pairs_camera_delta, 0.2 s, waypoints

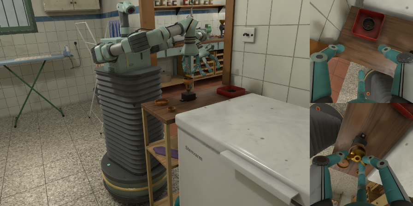R 190 -170 1210, 6 94 35, 46 28 -84, 26, tips 0 -43 146, 8 6 147, -8 6 147. L 346 -202 1386, 48 88 -2, -29 14 -94, 92, tips 0 54 146, 47 -27 146, -47 -27 146. Base. Camera 430, -6 -94 -34

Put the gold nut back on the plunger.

R: position x=+0 y=+0 z=+0 rotation rx=+0.0 ry=+0.0 rz=-0.1 grip=-15 thumb thumb_x=+0 thumb_y=+7 thumb_z=-1 index index_x=-15 index_y=-4 index_z=-8 middle middle_x=+16 middle_y=-4 middle_z=-8 | L: position x=+5 y=-1 z=+5 rotation rx=-0.5 ry=+0.4 rz=-0.9 grip=+1 thumb thumb_x=+0 thumb_y=+0 thumb_z=+0 index index_x=+0 index_y=+0 index_z=+0 middle middle_x=+0 middle_y=+0 middle_z=+0 | base forward=+0 left=+0 turn_left=+0.0
